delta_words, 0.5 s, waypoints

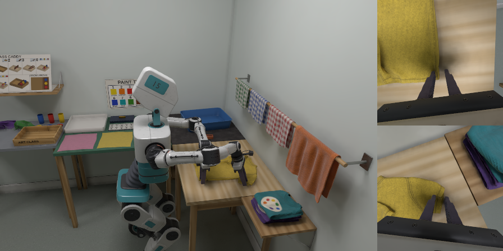R 372 1007 1287, 34 94 -6, -33 6 -94, 29. L 109 1010 1302, -1 100 5, 18 5 -98, 30. Base. Camera 1024, 1 44 90, 100 -2 0

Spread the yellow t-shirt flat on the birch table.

R down 2 tipaway 0 close 5 L down 2 tipaway 0 close 6 B500500500
